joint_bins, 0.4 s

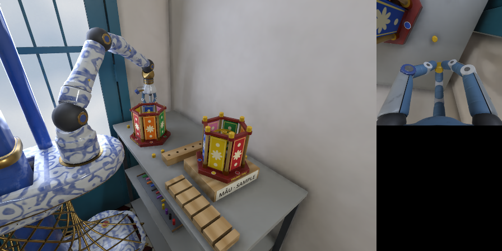R joints -42 36 -14 86 13 57 -51, 501 292 118, 0 6 -100, 27 96 6, 12, tips 0 -14 146, 12 6 146, -13 7 146. Torso joints 478. Base. Camera 55 -745 542, 52 72 -46, 81 -58 2

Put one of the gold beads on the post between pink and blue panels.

123 96 104 138 123 155 167 1 128 128 128 128 128 128 128 128 128 128 128 128 128
